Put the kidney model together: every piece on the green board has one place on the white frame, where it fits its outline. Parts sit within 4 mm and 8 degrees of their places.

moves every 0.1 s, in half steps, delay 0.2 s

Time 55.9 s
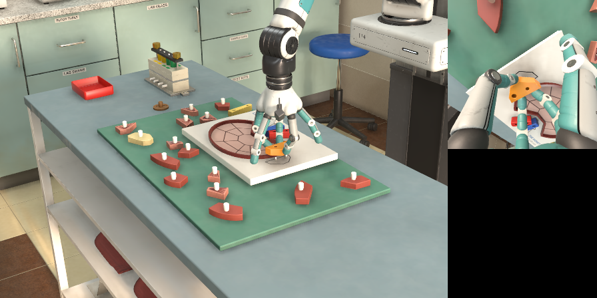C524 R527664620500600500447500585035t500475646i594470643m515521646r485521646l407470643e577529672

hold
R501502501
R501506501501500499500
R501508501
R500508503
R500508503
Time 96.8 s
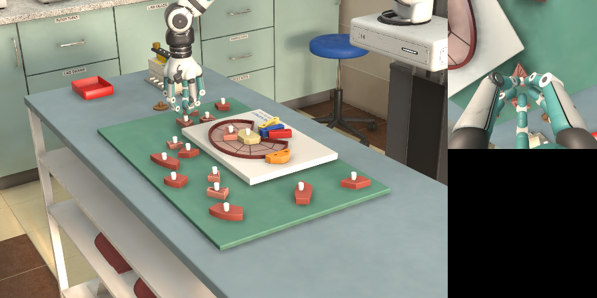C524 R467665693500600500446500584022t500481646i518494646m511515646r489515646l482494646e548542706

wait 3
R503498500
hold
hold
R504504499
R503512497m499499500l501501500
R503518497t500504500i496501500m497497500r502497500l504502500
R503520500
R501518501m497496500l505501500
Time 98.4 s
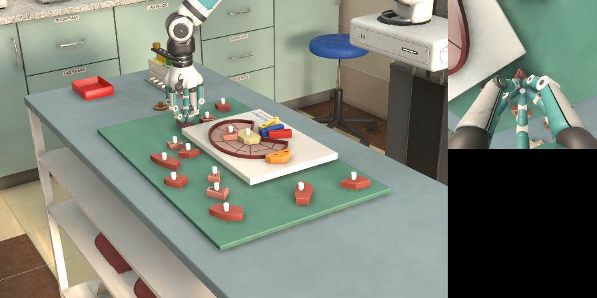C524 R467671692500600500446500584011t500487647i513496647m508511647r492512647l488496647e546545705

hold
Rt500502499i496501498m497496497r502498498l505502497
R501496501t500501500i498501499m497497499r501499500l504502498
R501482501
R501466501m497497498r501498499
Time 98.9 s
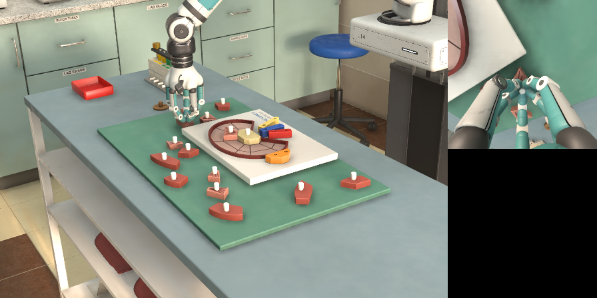C524 R468672692500600500446500584008t500487645i512496645m507509645r493510645l489496646e546545705

R504448499
R510436490
R524440470
R539454449500498500500
R557474425
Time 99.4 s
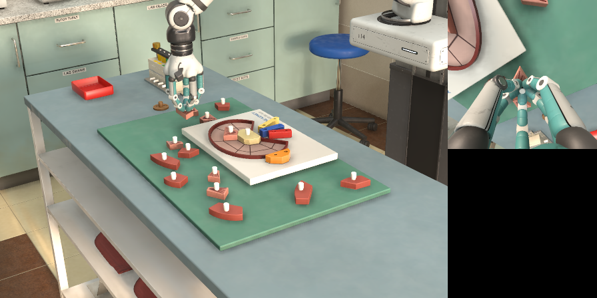C524 R468661691500600500446500584009t500487645i512496646m507510646r493510645l488496646e550539705

R571490405500498500500
R578496395
R578498395499498499500
R576498400499498499500
R570498409499498499500t500502499i497501498m497496498l505502497
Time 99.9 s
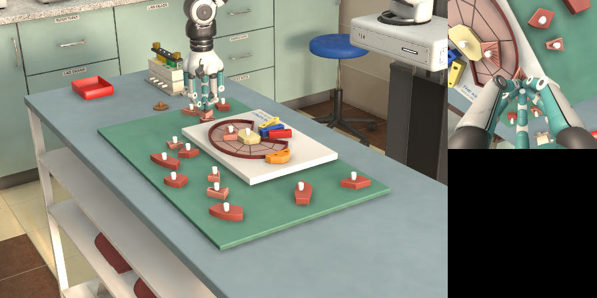C524 R484655669499600500444499583009t500487645i512496646m507510646r493510645l488496646e561530696

R555500430500498500500m498497498
R536508454m497496497
R517518477m497497498l504502498
R506526494i498501499r501499499
R501524501
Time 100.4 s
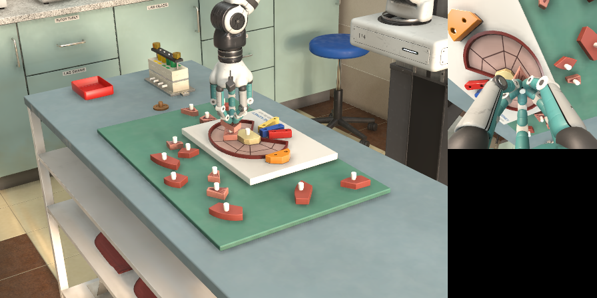C524 R500656647499600501443499582009t500487645i512496645m507510646r493510645l489496646e568527686

R501518501
R500510503m498496498
hold
hold
hold
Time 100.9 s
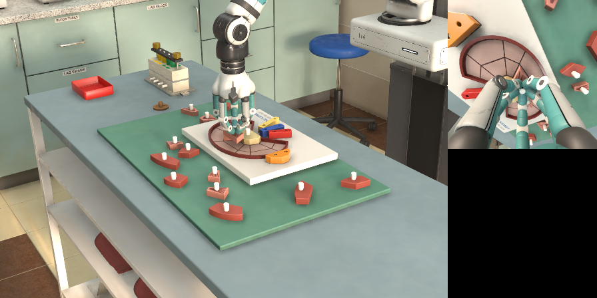C524 R501662646500600500443500582009t500487645i512496645m507510646r492511645l488496646e566530684

hold
hold
hold
Rm497496497
R501498504
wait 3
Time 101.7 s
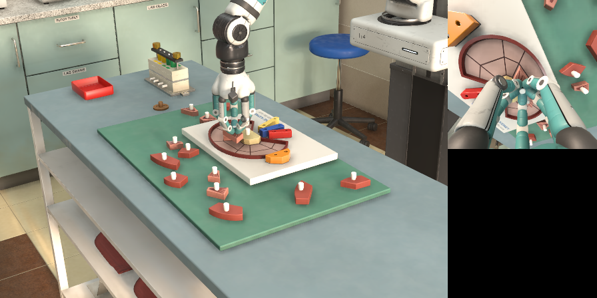C524 R501662646500600500443500582009t500487645i512496645m507510646r493511645l488496646e566530684

R500500503500498497500
R500502503501498496500
R500504503
R501506504
R501508504
R503508503
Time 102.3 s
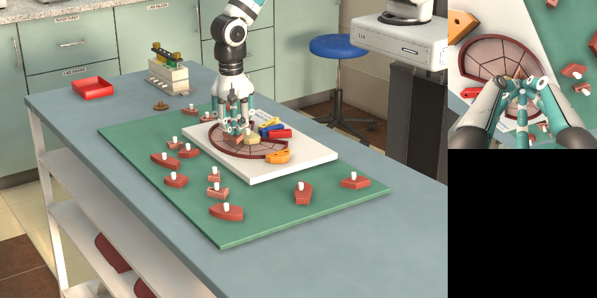C524 R501663646502600501442500582009t500487645i512496645m507510646r493511645l488496646e565531684

R503506503
R501506504
R501506504
R501504504
R503502503
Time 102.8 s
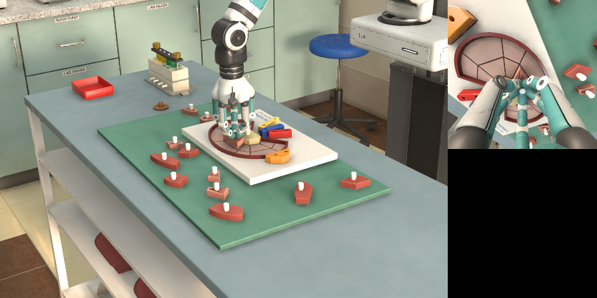C524 R501665647502600501442500582009t500487645i512496645m507510646r493511645l488496646e564532684

hold
R501500501
hold
R500498503
hold
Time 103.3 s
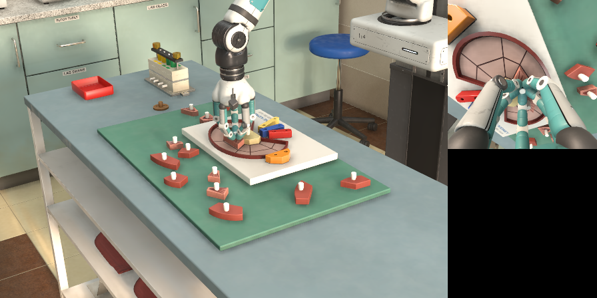C524 R501666647502600501442500582009t500487645i512496645m507510646r493511645l488496646e564532683

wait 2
R501500501t500501500i499500500m498498499r501500500l502501499
Rt500499500i499500500m500499500r500499500l501500500
Ri501500500m500501500r500501500l499500500
Rm501501500r499501500
Rt500499500i502500500l499500500
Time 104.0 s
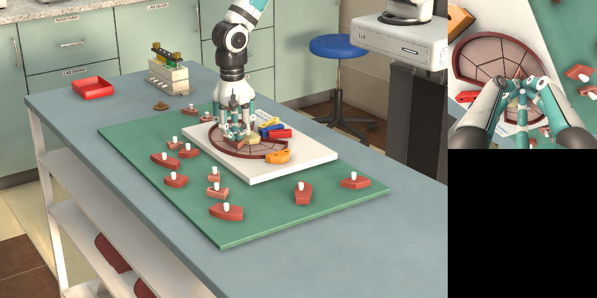C524 R501666647502600501442500582010t500487646i513496646m508510646r492511646l488496646e563533683

Rt500498500m501501500r499502500l498499500
Rt500497500i502499500m502502500r499502500l497499500
Rt500498500r499501500
R500490503i502499500m502503500r499501500l497499500
R501478504t500498500i502499500r499501500l497499500
R500464503t500498501i502499501r498502501
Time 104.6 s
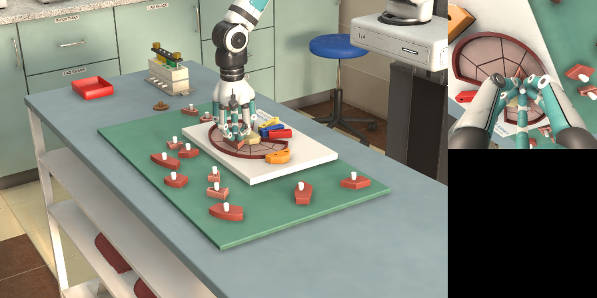C524 R501666647502600501442500582016t500484645i515495646m510513646r491513645l485495646e563533683

R500456500i502499501
R497464489500510500500t500499501m500501501
R490476473500522500500
R483490449500540500500
R474496427499558501500
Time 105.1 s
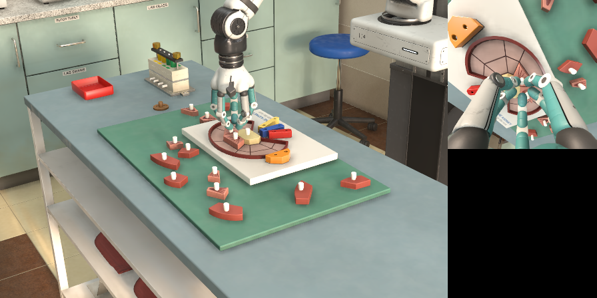C524 R501657645501600501447500585021t500481646i517494646m511515646r489515646l482494646e567529685

R468498407499572501500
R464498397500580503500
R467506403500576503500
R472514417499566501500
R481522442499548501500
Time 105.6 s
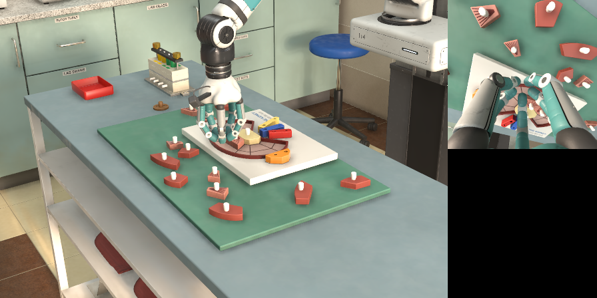C524 R492657621500600501506499600021t500481647i518494647m511515647r489515646l482494646e563540675

R488528466499530501500
R494526486499514501500
R497520497
hold
R501502504
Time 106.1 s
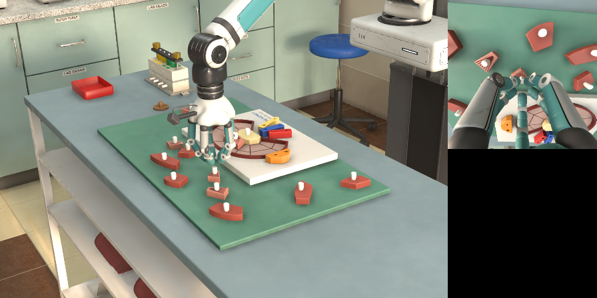C524 R488664609500600501537499593021t500481647i518494647m511515647r489515646l482494646e559554666

hold
hold
hold
R501504501
R501512501t500502500i499501500m499498499r501499500l501501500
R503520503t500505500i495502500m497495500r503497500l504502500
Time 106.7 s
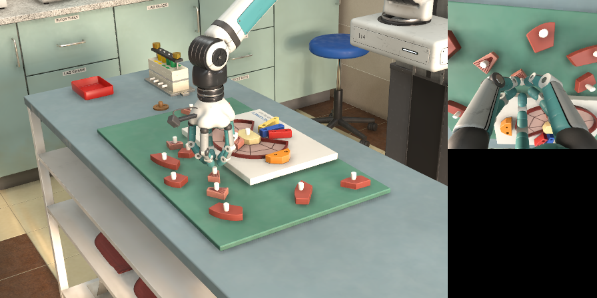C524 R488665609500600500537500593021t500481647i518494647m511515647r489515646l482494646e559555666

R503522503t500505500
R500520503t500505500i495501500m497496500r503496500l504501500
R500514503t500501500i499500499m499499499r500499500l501500500
R500506503t500504498i494502497m496495496r503495497l506502497
R501502501t500506497i492503496m495493496r504493496l508503496
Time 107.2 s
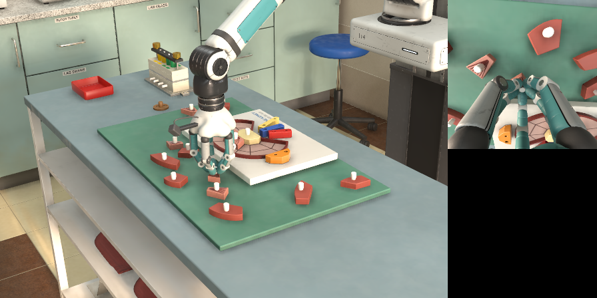C524 R488671609500600500537500593011t500487647i513496647m508511647r492512647l486496647e558558665

Rt500505498i494502497m496494497r504495497l506502497
hold
Ri495502497
Rt500504498i494502497m496494496r504494497l506502497
R501498504
R501486504
R501468504
R501448504497502500500
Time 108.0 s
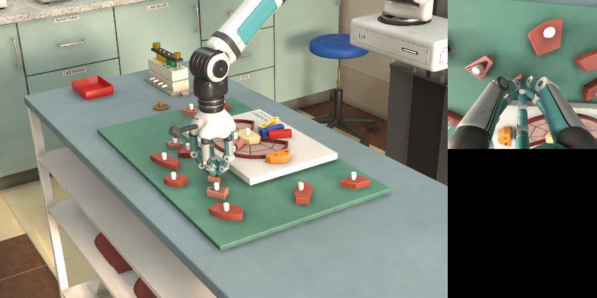C524 R488671609500600500537500593008t500488646i511496646m507510646r493510646l488496646e558559665

R504438510
R514438525
R529448545501502499500
R544468572501504499500
R556486591500504500500
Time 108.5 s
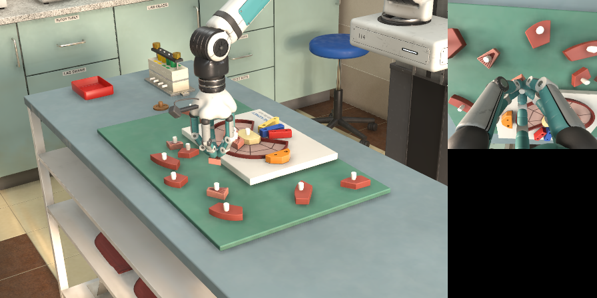C524 R490659611500600499538501593008t500488646i511496646m507510646r493510646l488496646e561549669

R560494596500504500500
R556498589501504499500
R542504566501504499500
R527510544
R513518524
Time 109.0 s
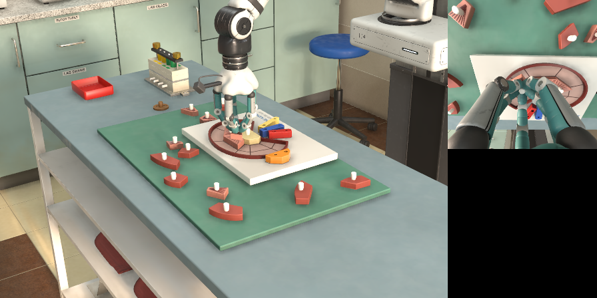C524 R504655633500600499541501591008t500488646i511496646m507510646r493510646l488496646e569529680

R504526510
R501524501
R501518501
R501508501
hold
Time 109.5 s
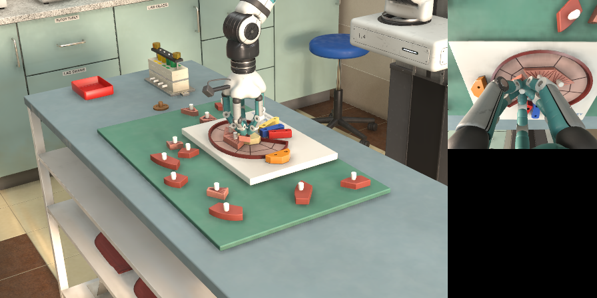C524 R507660639500600500542500591008t500488646i511496646m507510646r493510646l488496646e569528682

R500498503i494503496r504495496
hold
hold
hold
R500500503499500501500
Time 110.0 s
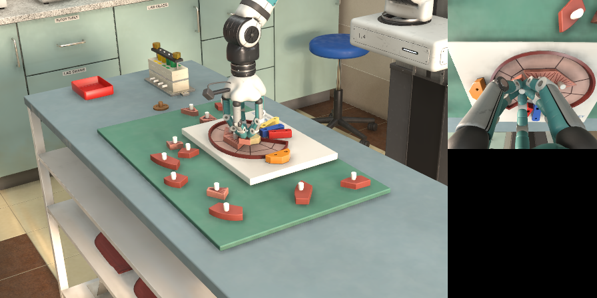C524 R507662639500600500542500591008t500488646i511496646m507510646r493510646l488496646e569529681

R500502506
R500504506497500500500
R500508503
R500508503
R500508503
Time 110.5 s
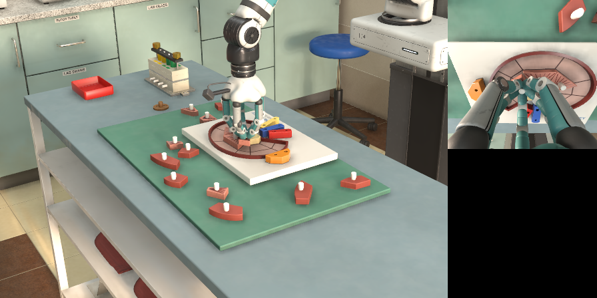C524 R507663639500600498542502591008t500488646i511496646m507510646r493510646l488496646e568529682

R500506506
R500506506
R499504504
R500504503
R500504503
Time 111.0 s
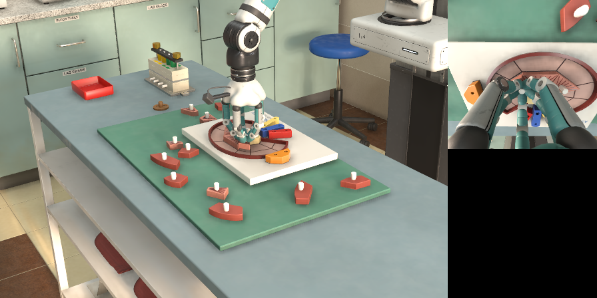C524 R507665640500600498542501591008t500488646i511496646m507510646r493510646l488496646e567530681

hold
hold
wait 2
R500500503t500502498i497502498m498497498r502498498l503501498
Rt500499500i499500500m500499500r500499500l501500500
R501500501i501500500m500501500r500501500l499500500
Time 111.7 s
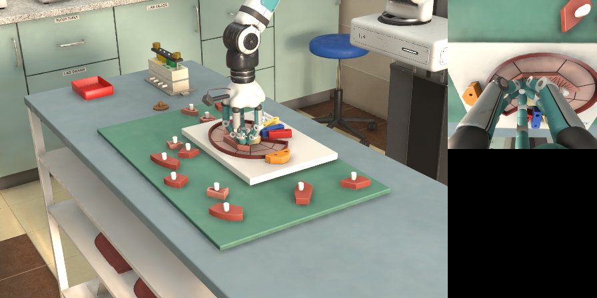C524 R507666640500600498542502591008t500488646i511496646m507510646r493510646l488496646e567531681

Rm501501500r500501500l499500500
Rt500499500i501500500r500501500
Ri501500500m501501500r499501500l499500500
R501500504t500495500i504498500m503504500r497504500l496499500
Rt500494500i504499500m503505500r496505500
R500490503t500494500i503499500m503505500
R500476503l498499500
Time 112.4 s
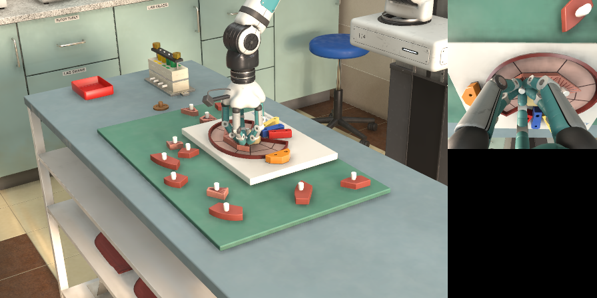C524 R507667640500600498542502591014t500485646i514495646m509512646r491513646l485495646e567531681

R500462503t500499500i501500500m501501500r500500501
R499454504t500501500i502500500
R486462509m500499501
R465478513i501499501m500500501l500500501
R435492523500502500500i501499501
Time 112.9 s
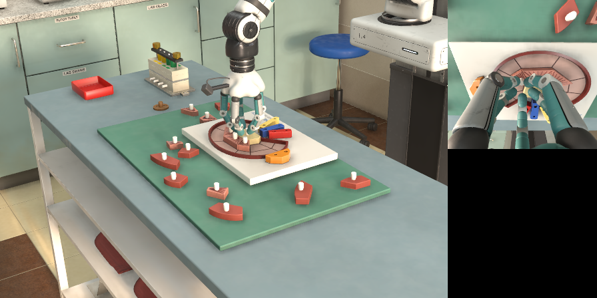C524 R506658640500600498542502591023t500481646i517495646m511516646r488516647l482494646e569528683

R410496535
R391498542501504501500
R383498542503504500500
R387504541
R398510538500502500500
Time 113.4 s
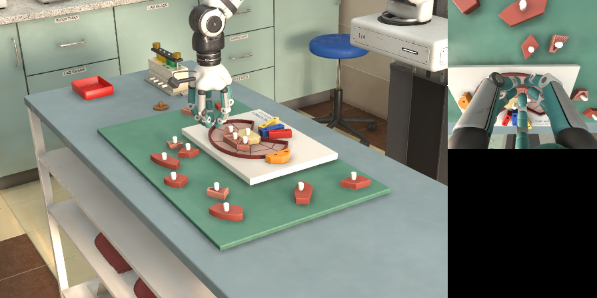C524 R484657648500600499544501590022t500481646i518494647m511516647r489516647l482494647e561534686

R427520529
R453530519500502503500
R476528510
R493522504
R501512501
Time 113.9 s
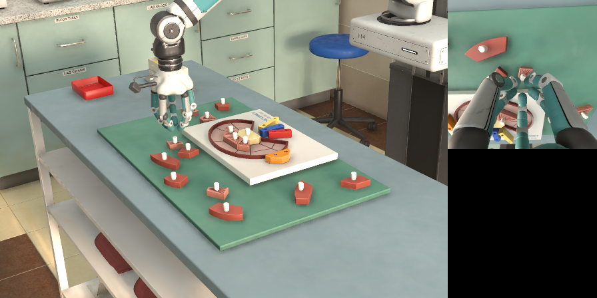C524 R462662656500600500546500589022t500481646i518494647m511516647r489516647l482494647e547552689

R503504500500500500500
hold
hold
hold
R503504500
R504512499t500501501i498501500m499498500r501498500l502501500
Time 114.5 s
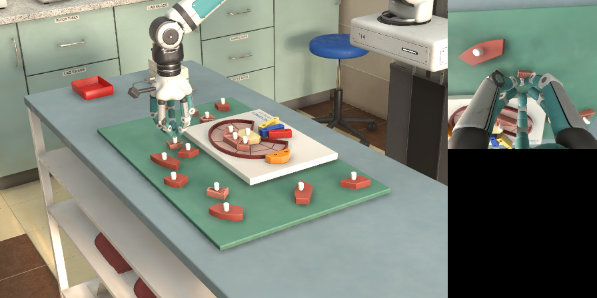C524 R462665656500600500546500589022t500481646i518494647m511516647r489516647l482494647e546555688

R503520500t500504501i495502500m497496500r503496500l505502500
R501522501m497496500r503496500l506502500
R501518501t500506500i495502500m497495500r503495500
R501512501t500503498i496501498m498496498r503496498l504501498
R501508501t500507496i492503495m495493495r505493495l509503495
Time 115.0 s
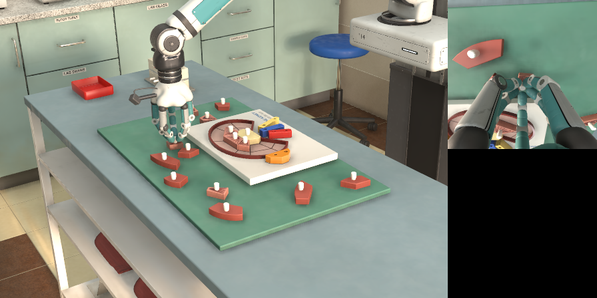C524 R462670655500600500546500589014t500485647i514496647m509512647r491512647l487496647e545557688

Rt500502500i498500500m499498500r501499500l501500500
Rt500502500i497501499m498498499r502498499l503501499
Rt500504498i493502496m495494496r505494496l507502496
Rt500505497l508503495
hold
R501498501m496494496
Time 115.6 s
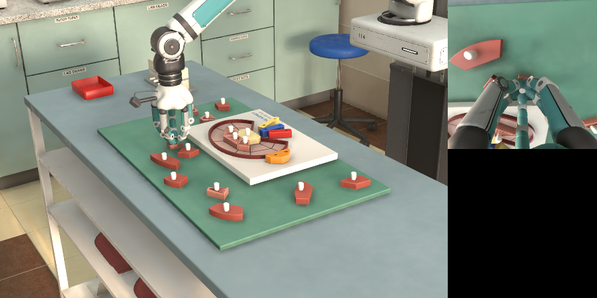C524 R462671655500600500546500589008t500488647i512496646m507510646r493510646l489496647e545558688

R501486501
R501470501
R503450500
R507440501500496500500
R517440500500482500500
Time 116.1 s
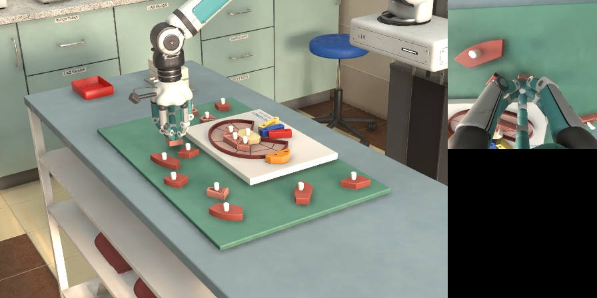C524 R462667655500600500546500589008t500488646i512496646m507510646r493510646l489497646e545556688

R530448496500466500500
R547468493500446500500
R559486491500430500500
R566496490500422500500
R571496488500418500500
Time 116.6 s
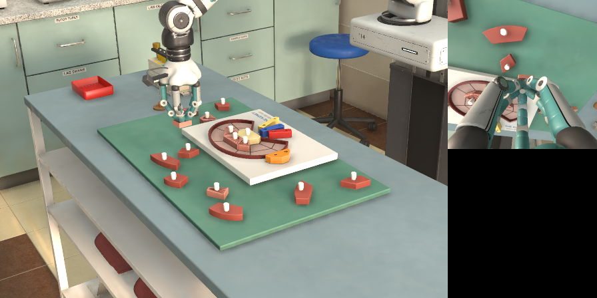C524 R470655654500600500515500599008t500488646i512496646m507510646r493510646l489497646e552544689

R573498488500414500500
R572498490500414500500
R572498490501414499500
R572498490501414499500
R572498487500414500500i494503496r503494496l507502496
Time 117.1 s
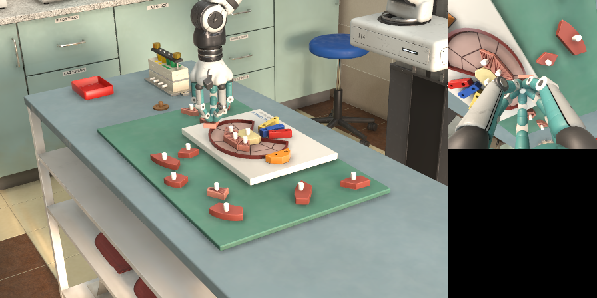C524 R489655650499600500439500579008t500488646i512496646m507510646r493510646l489497646e562532688

R571498488499416499500
R572498490500416497500
R571498488500416500500
R564498490500422500500
R558500492501432499500
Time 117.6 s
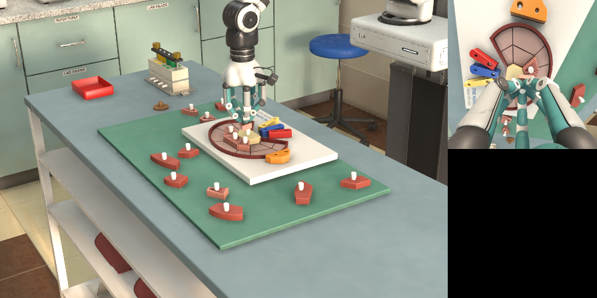C524 R509655646500600500401500510008t500488646i512496646m507510646r493509646l489496646e572524687

R541504495500450500500
R527508498499468499500
R514518500499484499500
R504526501
R500524503
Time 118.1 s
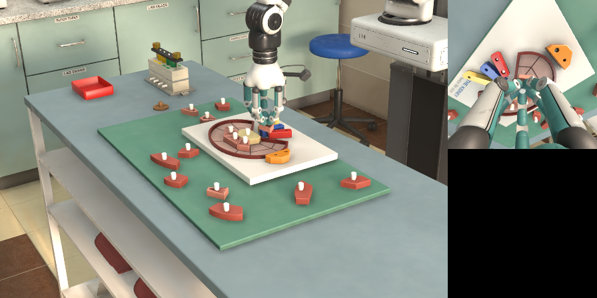C524 R521657644500600500408500462008t500488646i512496646m507510646r493509646l489496646e578520686

R500516503500500500500i494502497r504495497
R503508503
hold
R500498503
hold
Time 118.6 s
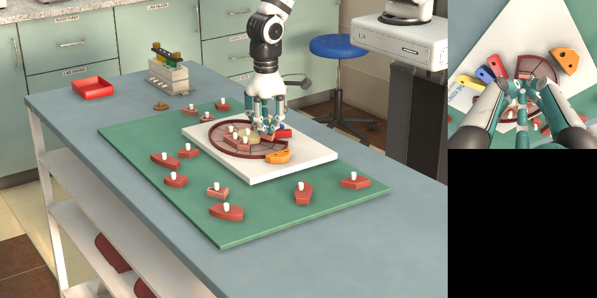C524 R521662644500600500408500461008t500488646i512496646m507510646r493510646l489496646e575522684

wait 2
R499498504497500494500
R497500506494502492500
R497504506
R499506504499500499500
R500508503
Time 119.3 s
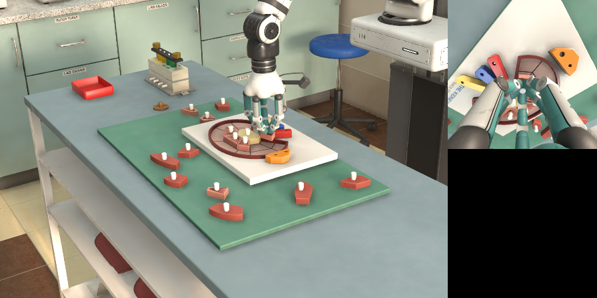C524 R521662644503600498408502462008t500488646i512496646m507510646r493510646l489496646e574523684

R500508503
R500506503
R500506503
R501506504
R501504504
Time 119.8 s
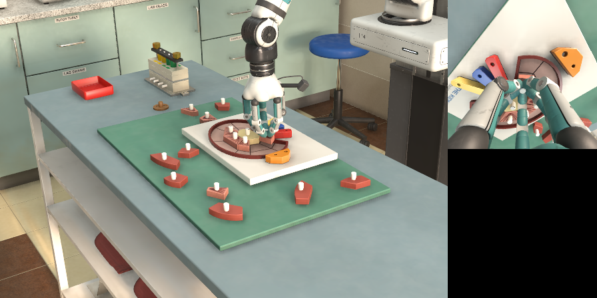C524 R521664644504600497408503462008t500488646i512496646m507510646r493510646l489496646e573524684

R501502504
R501502504
hold
hold
hold
